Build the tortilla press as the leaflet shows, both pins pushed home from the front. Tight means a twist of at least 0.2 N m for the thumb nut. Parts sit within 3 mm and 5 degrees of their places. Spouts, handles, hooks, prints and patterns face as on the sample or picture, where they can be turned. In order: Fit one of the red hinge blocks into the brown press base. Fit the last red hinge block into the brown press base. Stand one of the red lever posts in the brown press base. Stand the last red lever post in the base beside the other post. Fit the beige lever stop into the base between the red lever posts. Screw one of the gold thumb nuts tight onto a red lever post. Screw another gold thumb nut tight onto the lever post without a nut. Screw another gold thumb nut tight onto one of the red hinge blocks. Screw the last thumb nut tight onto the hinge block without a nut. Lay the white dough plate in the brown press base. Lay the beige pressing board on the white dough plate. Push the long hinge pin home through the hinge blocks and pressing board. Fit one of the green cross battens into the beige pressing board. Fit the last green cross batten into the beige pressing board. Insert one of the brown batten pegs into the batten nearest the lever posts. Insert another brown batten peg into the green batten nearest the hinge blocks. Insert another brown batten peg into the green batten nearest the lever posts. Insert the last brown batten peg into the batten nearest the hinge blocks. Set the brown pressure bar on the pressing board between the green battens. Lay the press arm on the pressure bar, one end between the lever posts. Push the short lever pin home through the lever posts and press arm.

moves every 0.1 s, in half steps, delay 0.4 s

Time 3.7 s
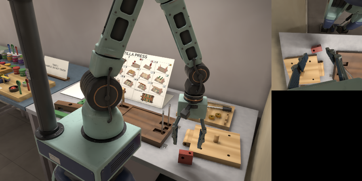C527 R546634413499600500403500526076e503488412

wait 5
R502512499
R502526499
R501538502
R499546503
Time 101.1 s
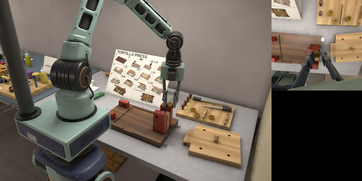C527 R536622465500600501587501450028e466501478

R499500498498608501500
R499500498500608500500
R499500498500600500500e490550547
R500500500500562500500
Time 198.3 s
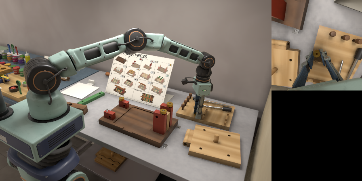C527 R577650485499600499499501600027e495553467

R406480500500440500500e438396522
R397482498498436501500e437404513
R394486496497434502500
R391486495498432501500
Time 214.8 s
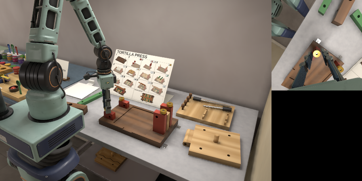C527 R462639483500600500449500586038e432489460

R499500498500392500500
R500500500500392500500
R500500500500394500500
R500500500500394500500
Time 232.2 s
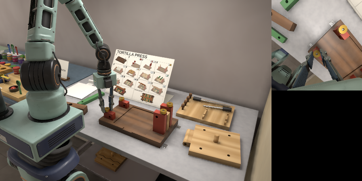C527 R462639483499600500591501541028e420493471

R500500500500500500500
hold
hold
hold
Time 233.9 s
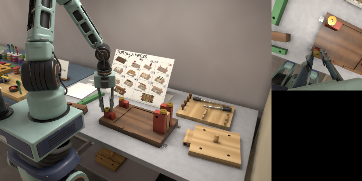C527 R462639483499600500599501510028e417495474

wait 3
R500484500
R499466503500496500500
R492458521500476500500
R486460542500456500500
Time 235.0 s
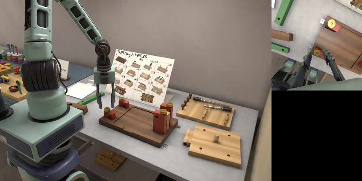C527 R461632486499600500598501522045e412491467

R478506566501430502500
R478506566500430500500
R476506567500430500500
R474506568503430501500
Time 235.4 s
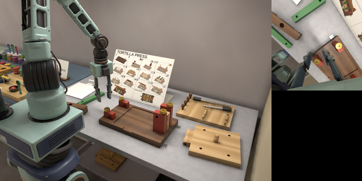C527 R456631502500600499570501572045e411493470

R478506566503432501500
R478506566500432500500e500518526
R478506566500432500500e499520529
R476506567503432501500
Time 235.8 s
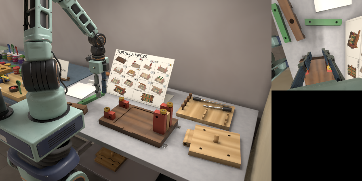C527 R451632515500600499529501596045e412496475

R478506566503432501500
R478506566500432500500
R476506567500430500500
R478506566503432501500
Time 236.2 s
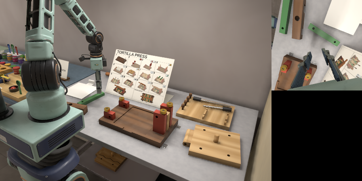C527 R446634532500600499470501595045e412500481

R478506566503430501500
R476506567500430500500
R476508567500428500500
R478508566501430502500
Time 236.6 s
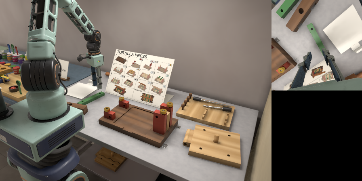C527 R441635546500600499426501567045e414506488

R478506566503430501500
R476506567503430501500
R476506567500432500500e506544532
R479506568500432500500e504548533
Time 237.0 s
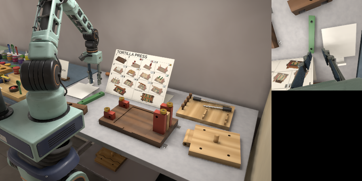C527 R436637559500600499403500526045e418513495

R478506566503432501500
R478506566503430501500
R478508566502430499500
R476508564500432500500
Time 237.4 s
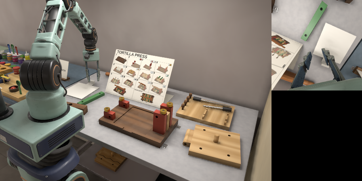C527 R431638574500600499404500473045e420523502

R481506552500444500500
R487502539503460501500
R492500521503478501500
hold
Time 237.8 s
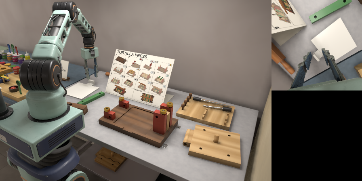C527 R426640590500600499436499423045e422537510

R501500502
hold
hold
hold
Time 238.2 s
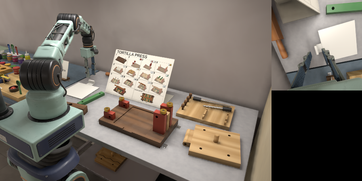C527 R424640596500600499452499412045e422544512

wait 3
R498516501500500500489
R498534501
R498546501
R498548501
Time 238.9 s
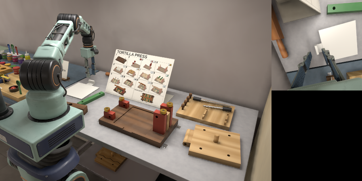C527 R424640596500600500452500412045e422544512

R500544500
R500536500
R500520500
hold
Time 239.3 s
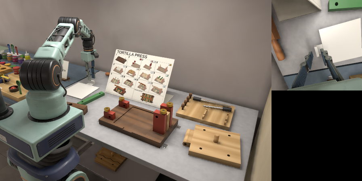C527 R424650596500600499452499412034e422549514

hold
R500504500500500500466
hold
hold
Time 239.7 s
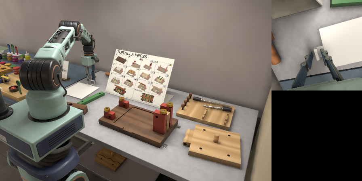C527 R424654596500600499452499412034e422552514

hold
hold
hold
hold
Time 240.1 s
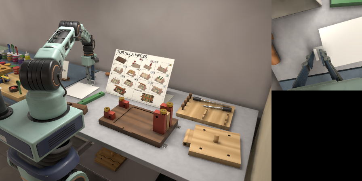C527 R424654596500600499452499412013e422552514

hold
R501494502
R500486500
R500478500
R499476498
R499476498
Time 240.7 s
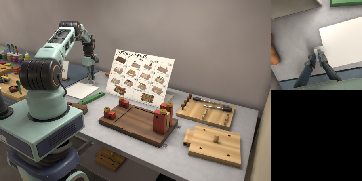C527 R424654596500600499452499412011e422552514

R500478500497500502500
hold
R499496498
hold
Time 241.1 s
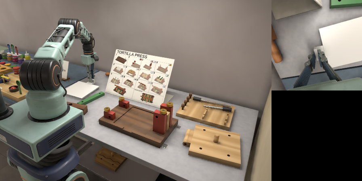C527 R424650596501600500452501412011e421549513

hold
hold
R501498497497500502500
hold
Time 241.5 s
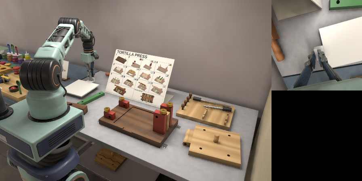C527 R424648596500600500452500412011e421548513

hold
R500496500
hold
R499490498
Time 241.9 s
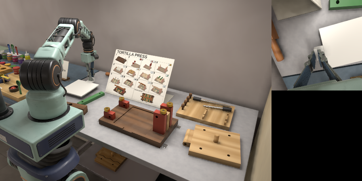C527 R424648596500600499452499412011e422549514

R501480497
R506472487498508501500
R515474467498520501500
R523476446498532501500
R529480430497542502500
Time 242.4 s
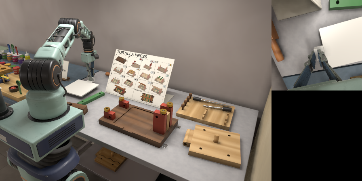C527 R424647596500600499452499412011e422548513

R532484423495548503500
R534484422494548501500
R531484422494548501500
R533484420496548500500e494444461
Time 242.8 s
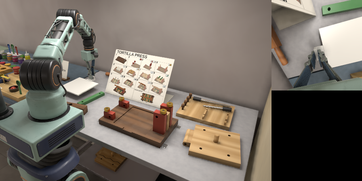C527 R428642585500600501432501426011e423531507

R534484422497548502500e493448459
R533484420495548503500e500452458
R532484423495548503500
R534484422497548502500
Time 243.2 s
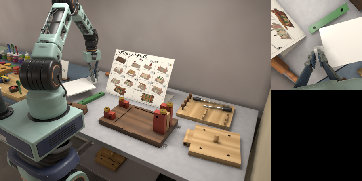C527 R434639570500600500412500453011e423517498

R532484423497548502500
R533484420497548502500
R534484422497548502500
R534484422498548501500
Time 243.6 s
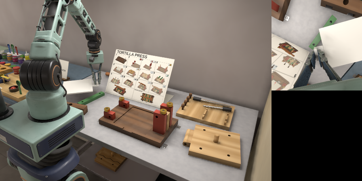C527 R443636551500600500400500493011e423507489

R534484422499548503500
R534484422499548503500
R532486423499548503500
R532486423499548503500
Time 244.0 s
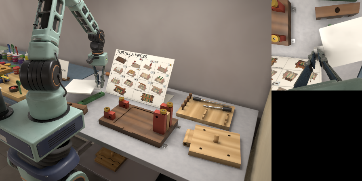C527 R449633536500600499404500526011e423499480

R533484420499548503500
R534484422499548503500
R534484422498550501500
R534484422500548500500
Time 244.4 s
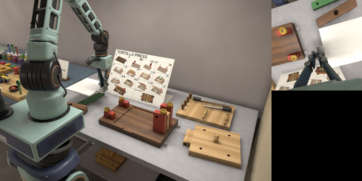C527 R456631519500600499420500560011e424493471

R534484422501548502500
R534484422501548502500
R534484422500548500500
R533484420500550500500
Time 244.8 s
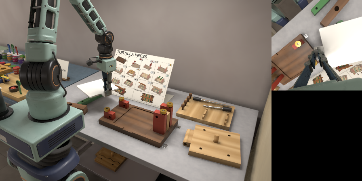C527 R464628502500600499449501586011e425489462

R532484423503548501500
R535484424502548499500
R536484421500548500500
R534484422500548500500
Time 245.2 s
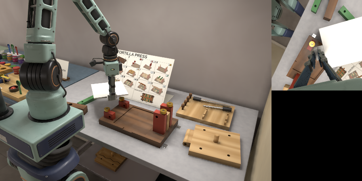C527 R471625484499600499484501599011e426486453

R534496422502548499500
R532512423502548499500
R527536441501536497500e532514536
R518566465501522497500e553526561
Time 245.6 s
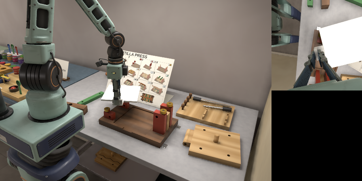C527 R479621465499600499526501597011e427484445

R508578483501510497500e568534559
R503570493e566530537
R499552498e553524517
R498536501e537516503
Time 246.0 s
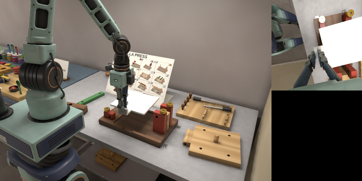C527 R484627453499600499551501586011e436487453

R499520503e523508495
Re511500491
Re501496490
Re496496490
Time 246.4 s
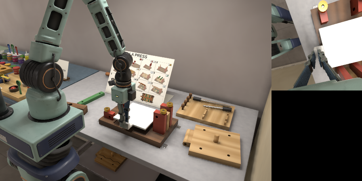C527 R485642451499600499553502585011e448493460

hold
R500496500503500498500
R500498500505500497500
hold
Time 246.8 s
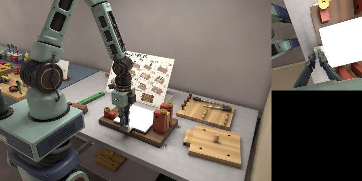C527 R485644451499600499553501585011e449494460

hold
hold
hold
hold
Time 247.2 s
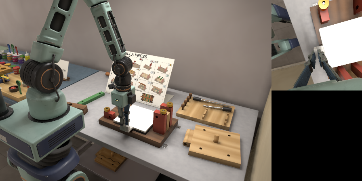C527 R485644451500600500553500585011e449494458

R501496502503500498500
hold
R500500500
R498504501
R499506503504500500500
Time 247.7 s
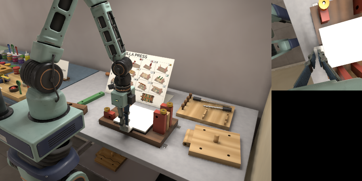C527 R485644452500600501553499585011e449493458

R501506502e508506505
R501504502e505506508
R499504503e506504499
R500506500e511502491
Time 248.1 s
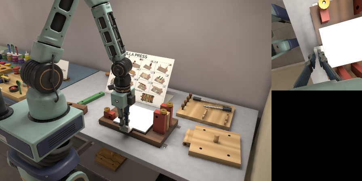C527 R485645452500600501553499585011e451494458

R501506497e511504488
R500506500e510504494
R499504503e509502492
R500498500502500499500
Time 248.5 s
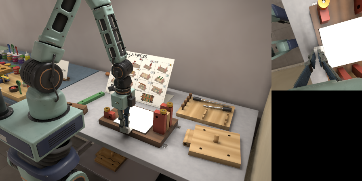C527 R485647452500600502553498585011e453495459

hold
hold
hold
hold
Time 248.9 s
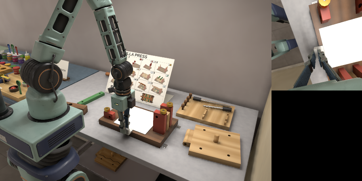C527 R485648452500600502553498585011e454496459

hold
R501498502502500499530
R501500502498500501500
hold
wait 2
